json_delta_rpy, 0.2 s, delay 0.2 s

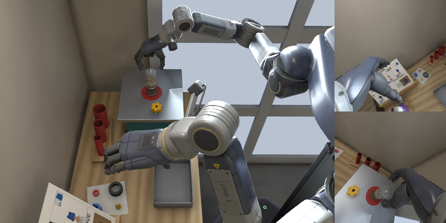R 522 -434 331, 0 1 -100, 99 -13 -1, 63, tips 15 8 124, 23 86 126, 6 86 125, -10 40 66, -22 39 59. L 555 135 578, 9 -13 -99, -98 17 -11, 96, tips 15 12 123, 21 -106 124, 4 -106 125, -13 -107 122, -28 -104 102. Base. Camera 522 486 1163, -5 -64 -77, -100 6 1

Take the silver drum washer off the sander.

{"right": {"position": {"x": 0.5, "y": -1.0, "z": 0.1}}}
